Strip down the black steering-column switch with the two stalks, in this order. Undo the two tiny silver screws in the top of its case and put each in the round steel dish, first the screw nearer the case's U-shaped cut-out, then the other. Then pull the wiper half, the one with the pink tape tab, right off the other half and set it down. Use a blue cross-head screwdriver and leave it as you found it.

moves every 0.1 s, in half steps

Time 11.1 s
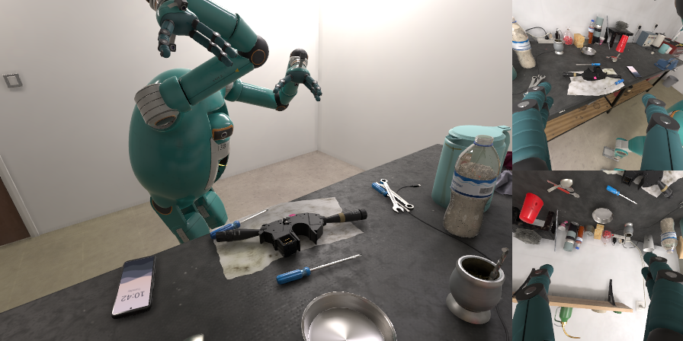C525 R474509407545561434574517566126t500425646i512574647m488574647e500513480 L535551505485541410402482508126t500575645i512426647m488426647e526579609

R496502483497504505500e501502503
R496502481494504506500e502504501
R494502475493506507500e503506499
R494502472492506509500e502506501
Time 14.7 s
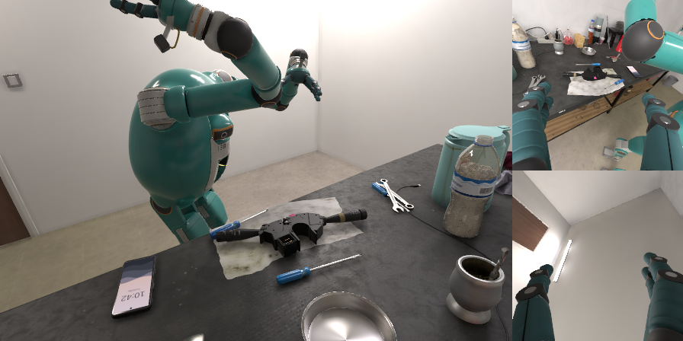C525 R440476399412453492530459414126t500425646i512574647m488574647e508540467 L535551505485541410402482508126t500575645i512426647m488426647e527579609

R507524575389516482500e500536422
R523512564394524507500e492550396
R532484546427536530500e480560374
R536458532466548540500e465560367
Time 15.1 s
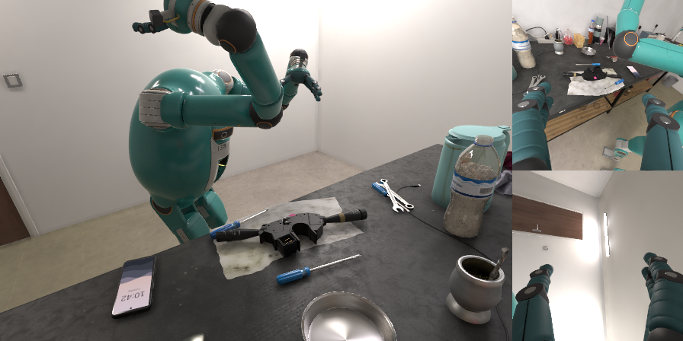C525 R445477415419460542523411460126t500425646i512574647m488574647e506550446 L535551505485541410402482508126t500575645i512426647m488426647e526579609

R544444528489554540500e452556370
R558446527496558540500e440554377
R576456526497560538500e432550386
R591470524494560536500e422542394
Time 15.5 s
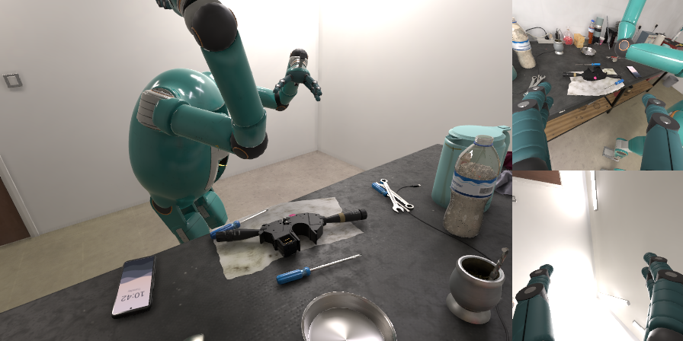C525 R460466422458445572529417453126t500425646i512574647m488574647e494561420 L535551505485541410402482508126t500575645i512426647m488426647e527579609

R603486520492558535500e416536405
R610502513489558533500e411526413
R617518505486558534500e407520423
R618534496481556533500e405510429
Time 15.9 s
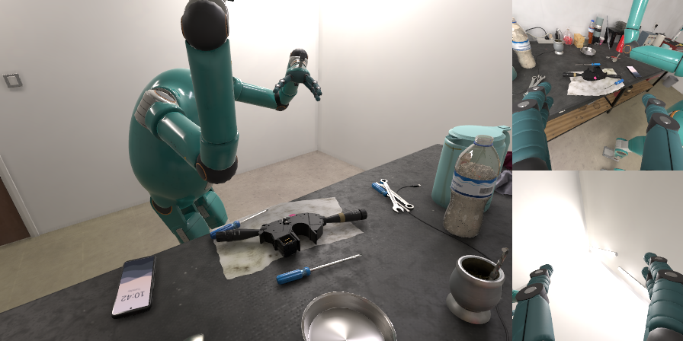C525 R486467425505448585528419449126t500425646i512574647m488574647e475567401 L535551505485541410402482508126t500575645i512426647m488426647e527579609

R619550487478554531500e405502438
R615564478475552532500e406496446
R605574469474550531500e408486454
R597588462472546530500e411482461
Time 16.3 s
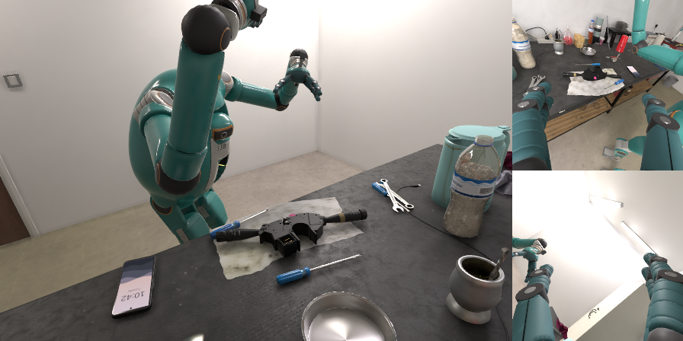C525 R511482420547470583528416454126t500425646i512574647m488574647e456566389 L535551505485541410402482508126t500575645i512426647m488426647e526579609

R586594453470542529500e417476467
R575600448470540529500e423472473
R560602443467536529500e428468479
R544604441467532529500e432462483
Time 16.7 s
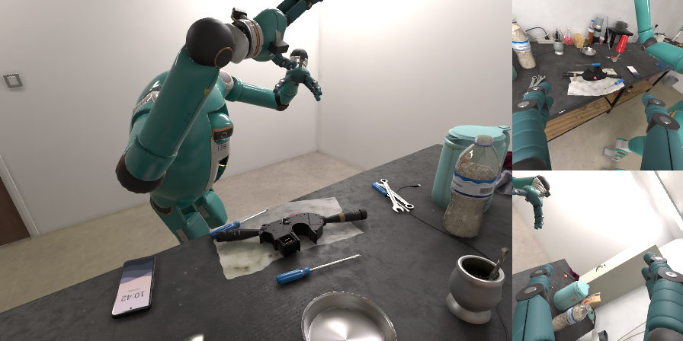C525 R527505408572501570535413465126t500425646i512574647m488574647e439560383 L535551505485541410402482508126t500575645i512426647m488426647e527579609

R528610440468526532500e439462488
R508610442470518536500e446460492
R488610448474510541500e451462495
R469604455478504543500e456464498
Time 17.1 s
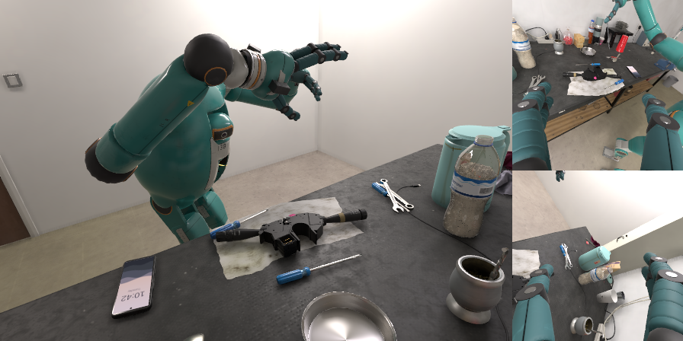C525 R529526397575530559552418477126t500425646i512574647m488574647e427552381 L535551505485541410402482508126t500575645i512426647m488426647e527579609

R455596462484500544500e462464500
R450576471489498540500e468466501
R450564478494496536500e478470501
R451550484495494530500e486474500
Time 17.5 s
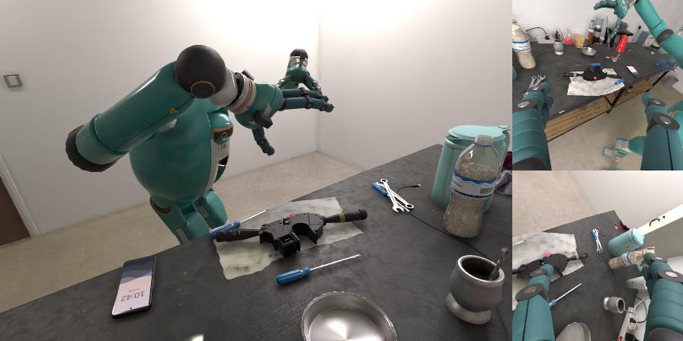C525 R517547390559558556576437485126t500425646i512574647m488574647e420545382 L535552505485541410402482508126t500575645i512426647m488426647e527579609

R456540487497494527500e486482503
R460524489498496522500
R465528492498498522500
R471524494498498518500
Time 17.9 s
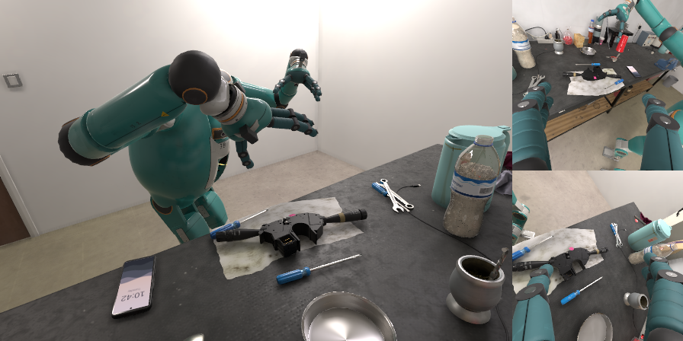C525 R509553387547568556586450488126t500425646i512574647m488574647e418542382 L535552505485541410402482508126t500575645i512426647m488426647e526578609

R480512494500498512500
R483508497499498509500
R489504498498498506500
R496502500501498503500
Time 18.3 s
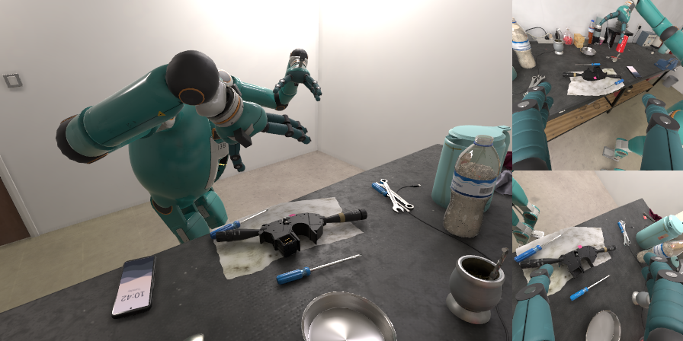C525 R505555387543571556589455489126t500425646i512574647m488574647e417541382 L535551505485541410402482508126t500575645i512426647m488426647e526578609

hold
hold
hold
L484512473508508491500t500494500i500506500m500506500
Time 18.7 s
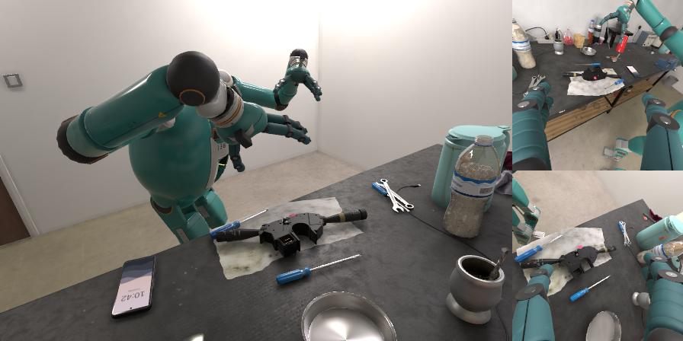C525 R505555387542570557589455490126t500425646i512574647m488574647e417541382 L535551505485541410402482508126t500575645i512426647m488426647e526578609

L469526445516516482500t500488500i500512500m500512500
L463532432520520479500t500488500i500512500m500512500
L463532432520522479500t500490500i500511500m500511500
L461530435521522478500t500493500i500511500m500511500
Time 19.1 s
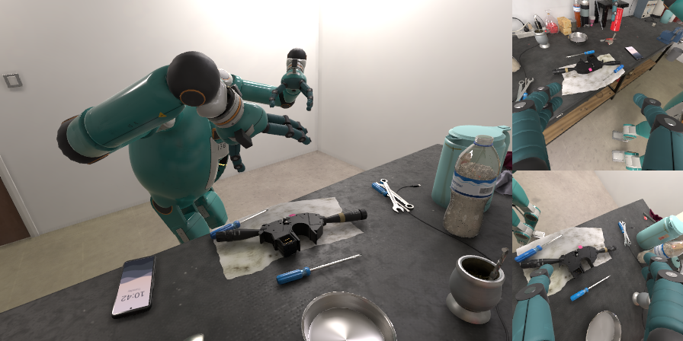C525 R506555387542570557589455490126t500425646i512574647m488574647e417541382 L526559491479557421403495522102t500561646i512441647m488441647e533573597

L461530435521520478500t500495500i500511500m500511500
L462530433519520477500t500495500i500511500m500511500
L462532433518520478500t500494500i500511500m500511500
L462530433520520479500t500492500i500511500m500511500
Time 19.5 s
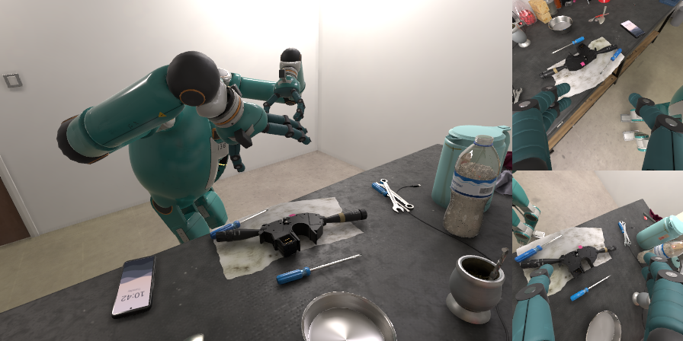C525 R505555387542570557589455490126t500425646i512574647m488574647e417541382 L518566477479572434408507537082t500554646i512455647m488455647e537566580

L463530434521520478500t500492500i500511500m500511500
L462530433519522477500t500491500i500512500m500512500
L459530434518522478500t500491500i500512500m500512500e494470404
L461530435520520479500t500491500i500512500m500512500
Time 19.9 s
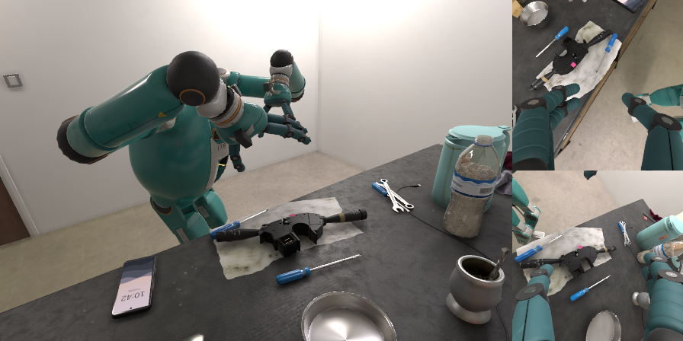C525 R505555387542570557589455490126t500425646i512574647m488574647e417541382 L510572464481583447416514552061t500545646i512466647m488466647e537558560

L461532435520520479500t500491500i500511500m500511500
L460528432519520477500t500489500i500506500m500506500
L459532434519520477500t500488500i500504500m500504500
L461532435518520478500t500488500
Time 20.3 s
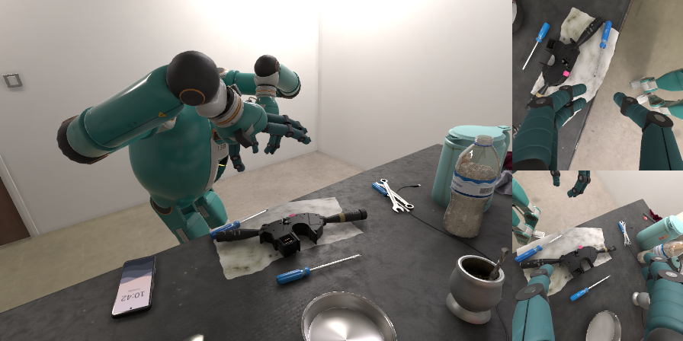C525 R505555387542570557589455490126t500425646i512574647m488574647e417541382 L502579450489592463428518567039t500532646i512476647m488476647e531550539

L459532434518520478500t500494498i500506498m500506498
L457536430517520480500t500496500i500501500m500501500
L451542427515518484500t500498500
L447550431510512488500
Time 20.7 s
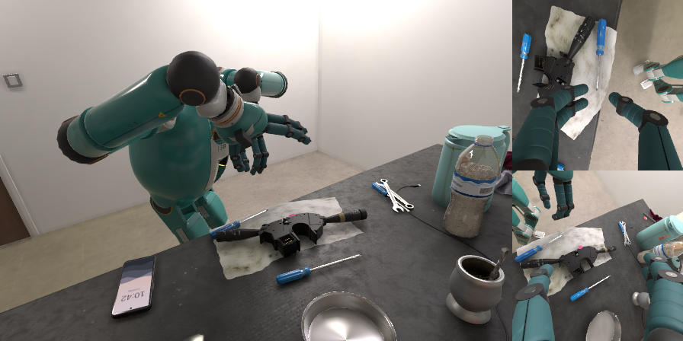C525 R505555387542570557589455490126t500425646i512574647m488574647e417541382 L491589434499598479442517580029t500525646i512478647m488478647e517544519

L444556434504506493500i500499500m500499500
L447554441t500499500
L453548447
L463540458
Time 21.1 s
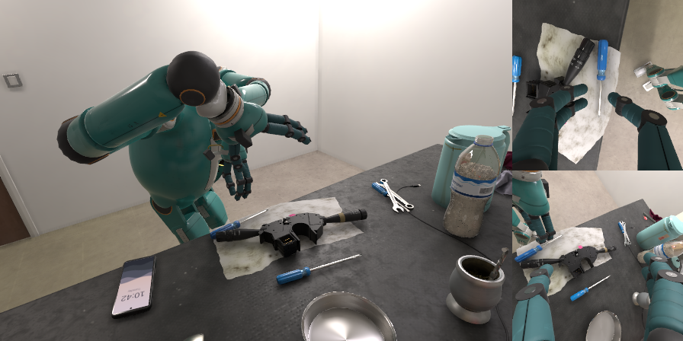C525 R505555387542570557589455490126t500425646i512574647m488574647e417541382 L481600422501598480444517581028t500524646i512478647m488478647e501546506

L473532469
L485518483
hold
hold
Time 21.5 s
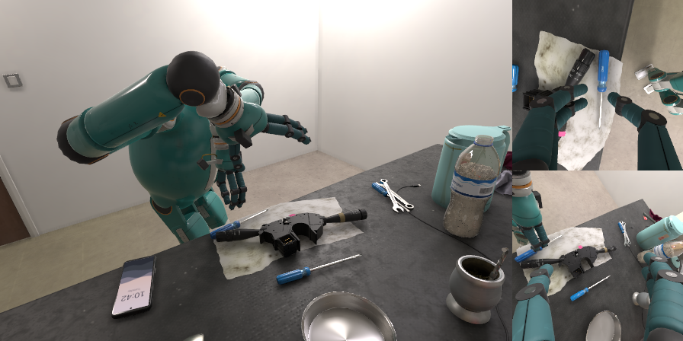C525 R505555387542570557589455490126t500425646i512574647m488574647e417541382 L478603418501598480444517581028t500523646i512478647m488478647e495548503

hold
R500500500 L499520497499500497500
L498540496
L498546496499498497500
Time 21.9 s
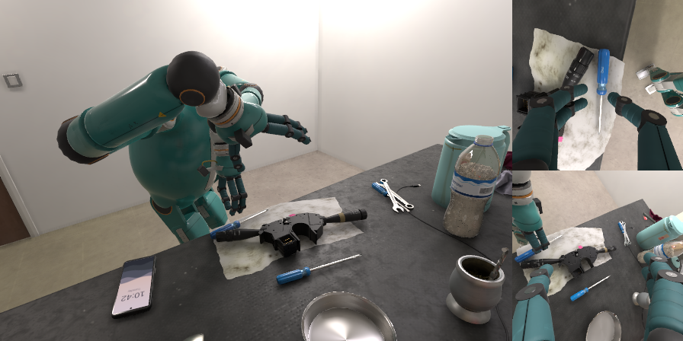C525 R505555387542570557589455490126t500425646i512574647m488574647e417541382 L477608418502598480444518581028t500523646i512478647m488478647e494550503

L499546497
L498546499
L499542497e492512497
Re496492502 L501526498e494500498
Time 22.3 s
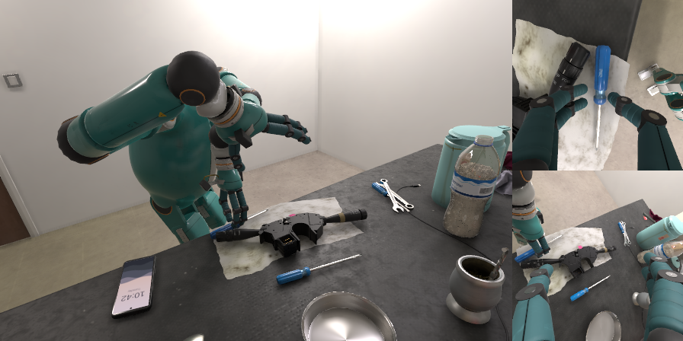C525 R505555387542570557589455490126t500425646i512574647m488574647e417541382 L477617418503598479444519581028t500523646i512478647m488478647e492554503

Le498498499
hold
L499502502500500500500
hold
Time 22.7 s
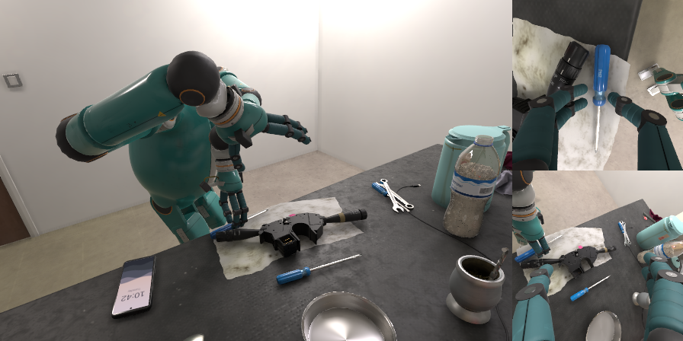C525 R505555387542570557589455490126t500425646i512574647m488574647e417540382 L477618418503598479444519581028t500523646i512478647m488478647e492554503

hold
hold
L500504500
L500508500
L498510499e497492498
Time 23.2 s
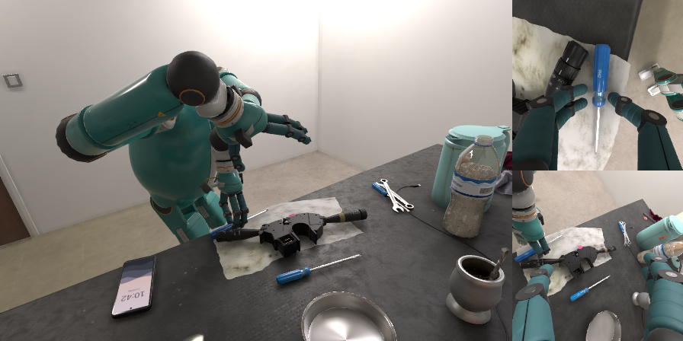C525 R505555387542570557589455490126t500425646i512574647m488574647e417540382 L477619418503598479444519581028t500523646i512478647m488478647e492555503

L500510500e498488496
L501508498e497488498
L500500500e500500500
hold
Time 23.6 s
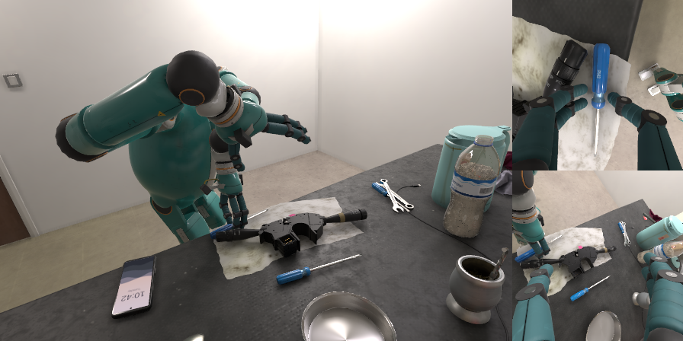C525 R505555387542570557589455490126t500425646i512574647m488574647e417540382 L477620418503598479444519581028t500523646i512478647m488478647e491553502

hold
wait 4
L500502500
L500506500e498494499
hold
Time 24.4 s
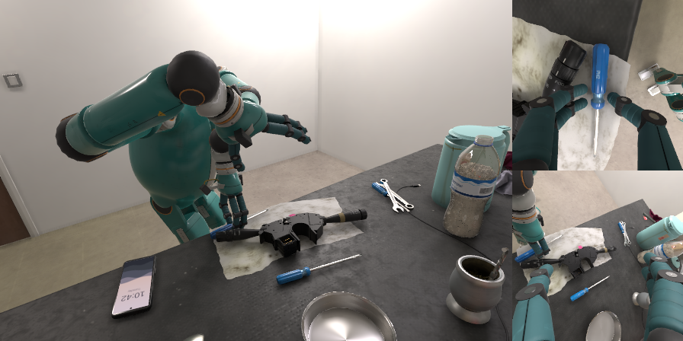C525 R505555387542570557589455490126t500425646i512574647m488574647e417540382 L477621418503598479444519581027t500522645i512478647m488478647e491552502

Lt500501500
Lt500502500
hold
Lt500502501
hold
Lt500498501i500504500m500504500
Lt500497501i500505500m500505500
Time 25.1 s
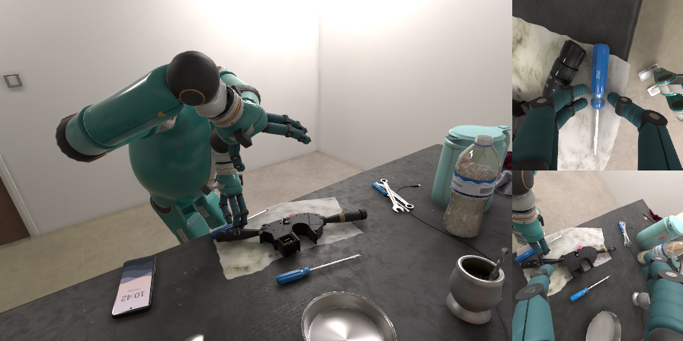C525 R505555387542570557589455490126t500425646i512574647m488574647e417540382 L477621418503598480444518581027t500523645i512478647m488478647e491552502

Lt500496500i500505500m500505500
Lt500495500i500505500m500505500
Lt500495500i500505500m500505500
Lt500495500i500505500m500501500
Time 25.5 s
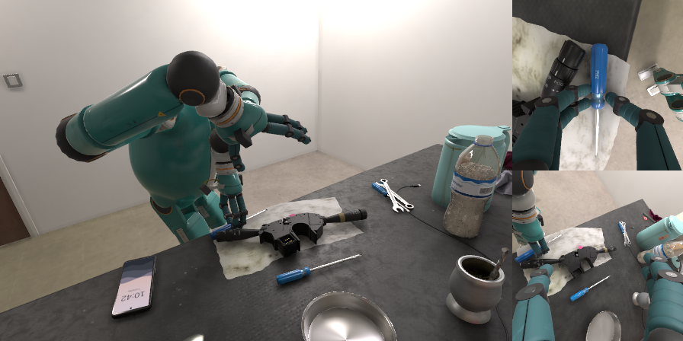C525 R505555387542570557589455490126t500425646i512574647m488574647e417540382 L477621418503598480444518581019t500520646i512484647m488483647e491552502

Lt500497499i500503499m500503499
Lt500492497i500506498m500506498
Lt500489496i500509497m500510497
Lt500489496
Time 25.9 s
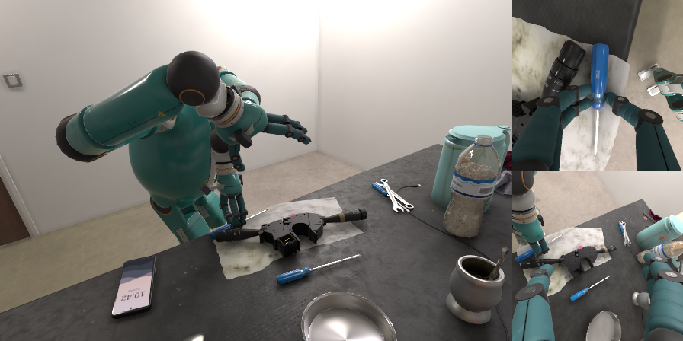C525 R505555387542570557589455490126t500425646i512574647m488574647e417540382 L477621418503598480444518581017t500519645i512485647m488484647e491552502

Li500508497
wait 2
L501498498
L504492500
L520486513501500498500
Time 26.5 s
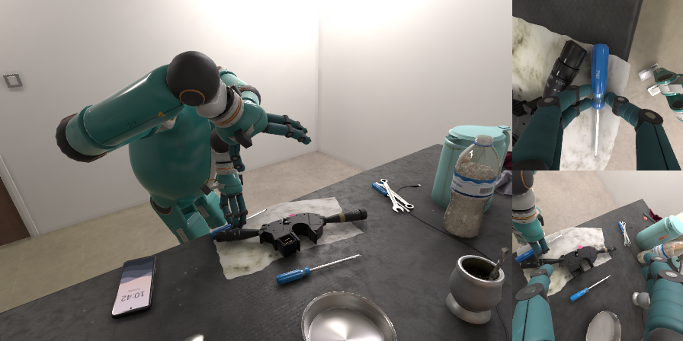C525 R505555387542570557589455490126t500425646i512574647m488574647e417540382 L477620418503598479444519581016t500519645i512485647m488485647e492552502

L537482523503500499500
L548488528509500501500
L548496528515500502500
L550500526517500503500
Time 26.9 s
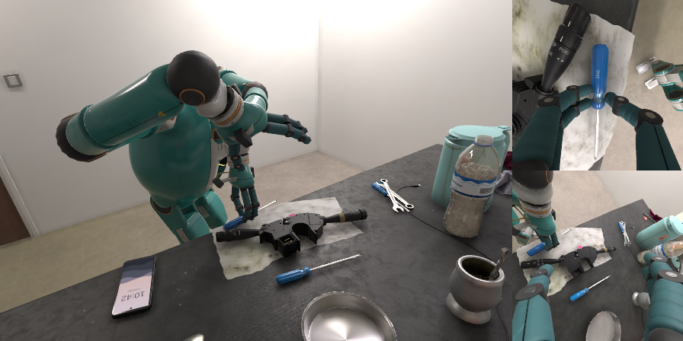C525 R506555387542570557589455490126t500425646i512574647m488574647e417540382 L487618423503599486444514582016t500519645i512486647m488485647e498550505

L550500526517500503500
L551500527517500503500
L546502524517500503500
L528502515
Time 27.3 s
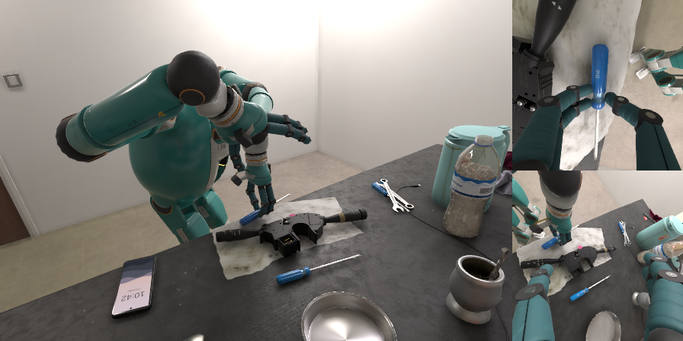C525 R506555387542570557589455490126t500425646i512574647m488574647e417540382 L497618429501600497443503582016t500519645i512486647m488485647e498550505

L508500505504500500500
hold
hold
R503500511t500504500i500496500m500496500 L508462498
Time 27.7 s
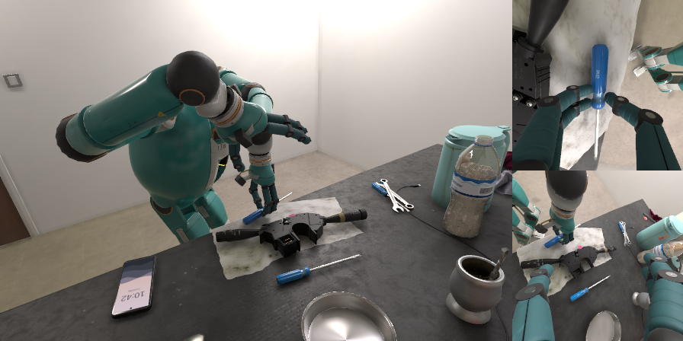C525 R505555387542570557589455490126t500425646i512574647m488574647e417540382 L499618430500600500443500582016t500519645i512486647m488485647e497550504

R505502522t500512500i500488500m500488500 L517426499498500499500
R505502527t500512500 L524414503491496499500
R506504525t500510499i500489499m500489499 L527428505485492502500
R508502524t500507500i500489500m500489500 L530450505479488503500
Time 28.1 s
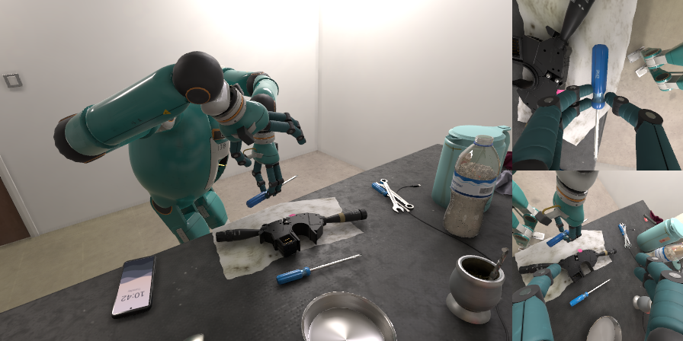C525 R506555392542570557589455489106t500438646i512561647m488561647e416540382 L504602430500600494441505581016t500519645i512486647m488485647e505541509

R507502526t500506500i500489500m500489500 L526470504475484503500
R506502525t500505500i500488500m500488500 L523480505473484502500
R506502525t500506500i500489500m500489500 L522482507473484502500
R507502526t500507500i500488500m500488500 L522482507473484505500
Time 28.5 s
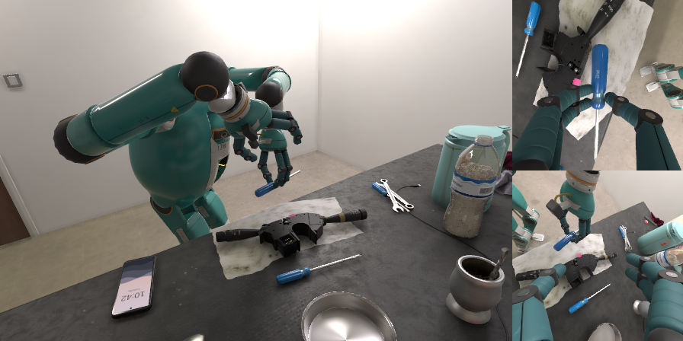C525 R508556397542571557589455490085t500445646i512547647m488547647e416541382 L509597431501597474432519571016t500519645i512486647m488485647e518539520

R507504526t500508500i500488500m500488500 L525482506473484505500
R506504525t500509500i500488500m500488500 L525482506473486502500
R506502525t500509500i500489500m500489500 L523482505473486502500
R507502523t500509500i500495500m500495500e499492502 L523482505472484504500
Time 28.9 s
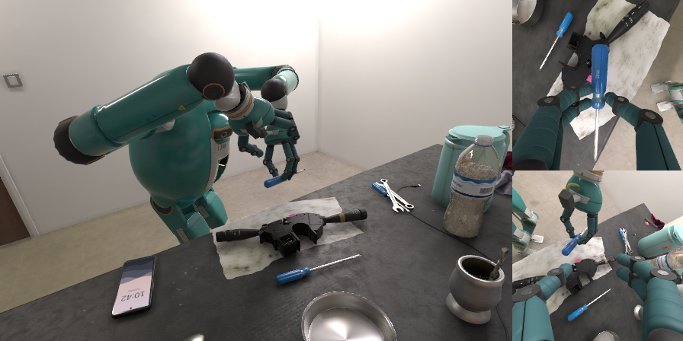C525 R509557402542570557589455489064t500454646i512535647m488535647e416541382 L513593432502591458425530559016t500519645i512486647m488485647e527540531

R507504523t500509500i500496500m500496500 L523484505472484504500
R506506525t500512500 L523484505475486503500
R508508524t500503499i500496499m500496499 L523484505475486503500
R508508521t500510498i500490498m500490498 L523482505473484502500
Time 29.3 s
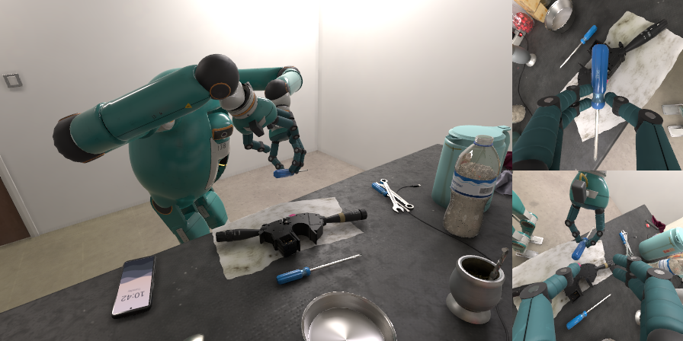C525 R511558408542571557589455490046t500466646i512529647m488529647e416540382 L519589432507579439418539541016t500519645i512486647m488485647e532543541

R509510520t500502500i500499500m500499500 L523484505473484502500
R509512520t500510498i500495499m500495499 L523484505472484504500e514534537
R511512521t500500501i500504501m500504501 L523484505472484504500e514540535
R511514521 L523484505473484502500
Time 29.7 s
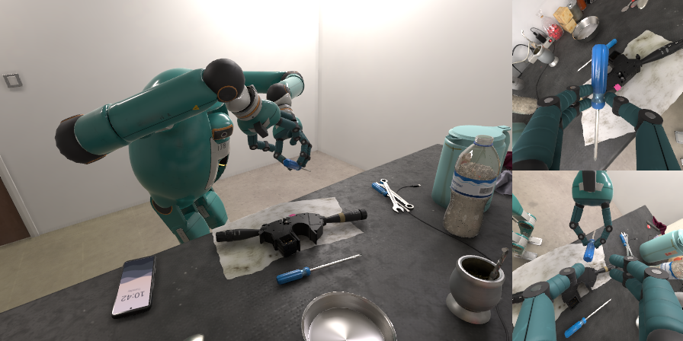C525 R513560412542571557589455490035t500473644i512525646m488525646e417541382 L524585433514564425413544522016t500519645i512486647m488485647e536549549

R510516518 L520486506476486501500
R510514514 L512488503483492501500
R510518514i500501500m500501500
R512518515
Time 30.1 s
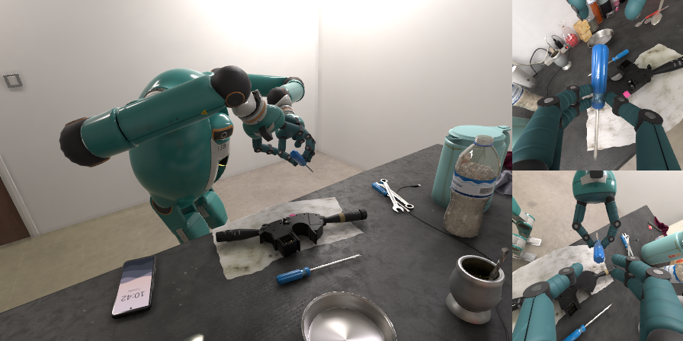C525 R515564416542571557589455489041t500470646i512528647m488528647e418543382 L527582433518555418411545511016t500519645i512486647m488485647e537555553

R510516514
R506512509
Re497494501
hold
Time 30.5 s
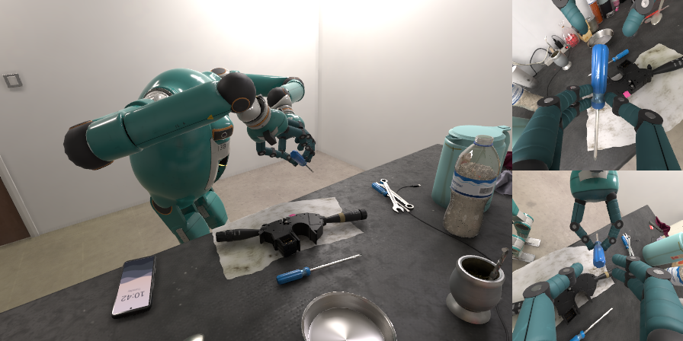C525 R517566418542570557589455489042t500470646i512529647m488529647e419543382 L527582433518555418411545511016t500519645i512486647m488485647e536555553

hold
hold
hold
R508508498512494500500t500501500i500499500m500499500
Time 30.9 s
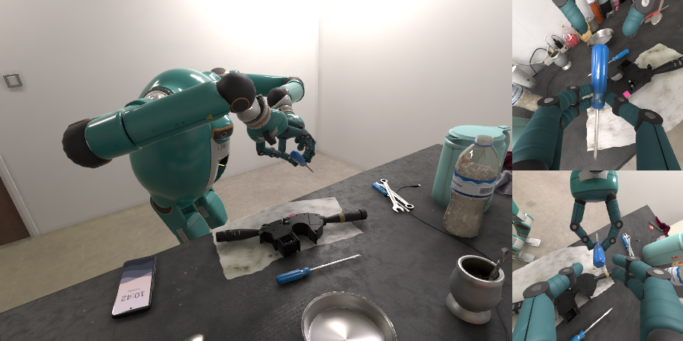C525 R517566418542570557589455489042t500470646i512529647m488529647e419543382 L527582433518555418411545511016t500519645i512486647m488485647e536555553

R515518498523486500500t500508498i500494499m500494499
R519526507519488500500t500504500i500497500m500497500
R517524518509494501500t500506498i500495499m500495499
R513522525t500513496i500489497m500489497
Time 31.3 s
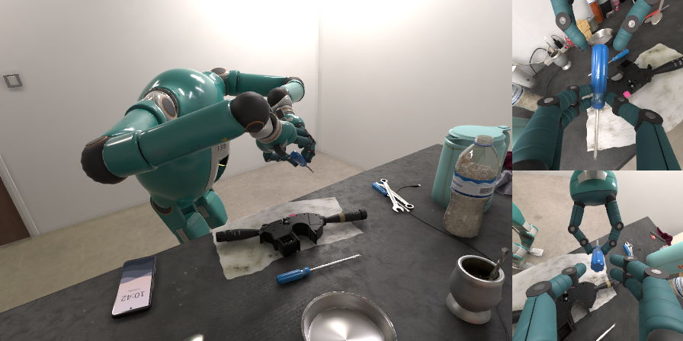C525 R520570420537563568590457491033t500475645i512525646m488525646e426553382 L527582433518555418411545511016t500519645i512486647m488485647e536555553

R513522525t500502500i500498500m500498500
R513522525t500496502i500502501m500502501
R512520522501500498500t500492503
R508512514
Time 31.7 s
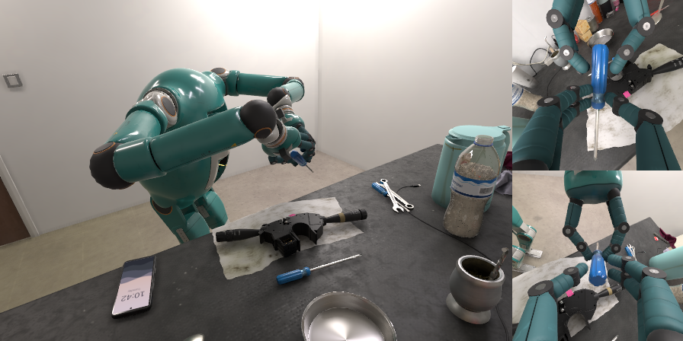C525 R523575425537562569590457491030t500476645i512523646m488523646e428556382 L527582433518555418411545511016t500519645i512486647m488485647e536555553

Rt500499500
R500500500
hold
hold
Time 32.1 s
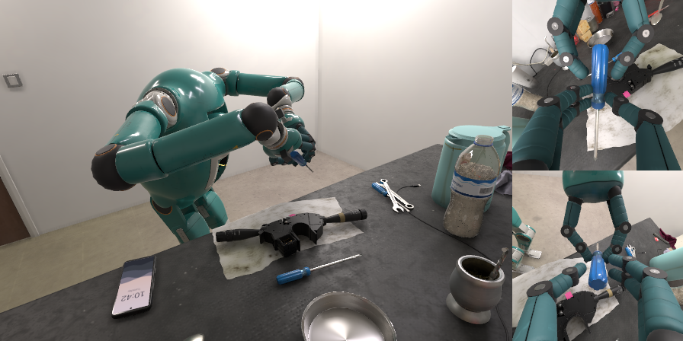C525 R523576426537562569590456491031t500475645i512524646m488524646e428557382 L526582433518555418411545511016t500519645i512486647m488485647e536555553

hold
R501500498
R502502497
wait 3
Rt500508500i500492500m500492500
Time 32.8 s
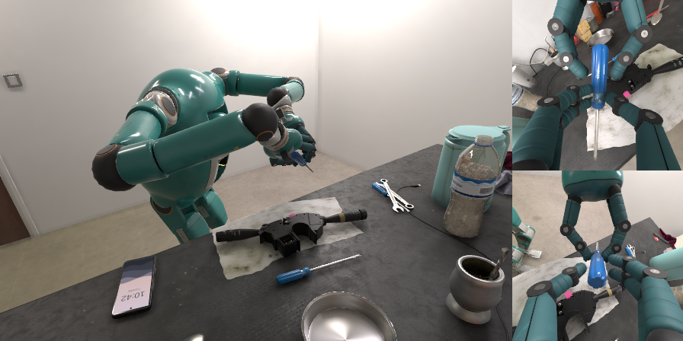C525 R523576425537562569590456491031t500475645i512524646m488524646e429557382 L526582433518555418411545511016t500519645i512486647m488485647e536555553

Rt500511500i500489500m500489500
Rt500508500i500492500m500492500
Rt500505498i500496499m500496499
Rt500512494i500492496m500493496
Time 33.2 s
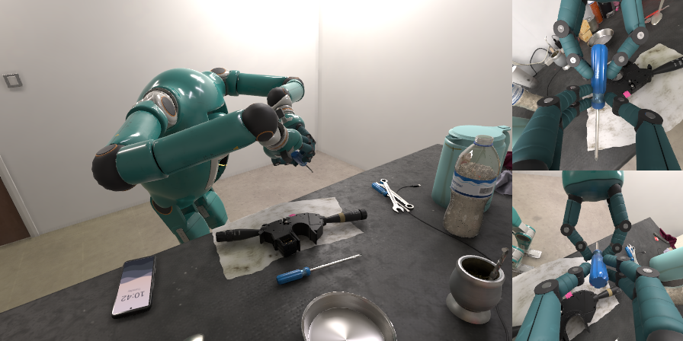C525 R523576425537562569590457491015t500483646i512516647m488515646e429557382 L527582433518555418411545511016t500519645i512485647m488485647e536555553

Rt500521489i500485493m500486493
Ri500484493m500487494
Rt500520490i500484493
Rt500522489i500481492m500487495
hold
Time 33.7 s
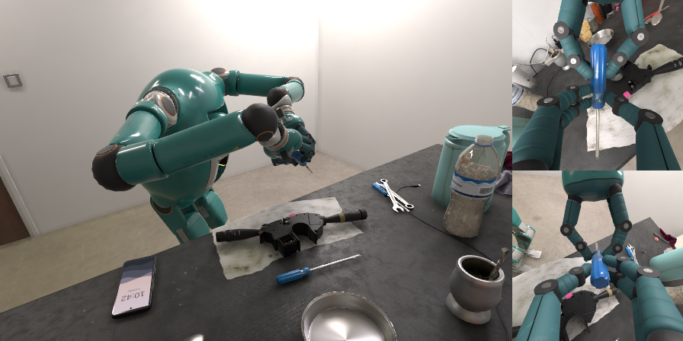C525 R523576425537562569590456491010t500486644i512515646m488511644e429557382 L527582433518555418411545511016t500518645i512485647m488485647e536555553

hold
Rt500511495i500490496m500493497
Rt500499500i500499500m500500499
Rt500499500i500501500m500502500
Rt500498500i500503500m500503500
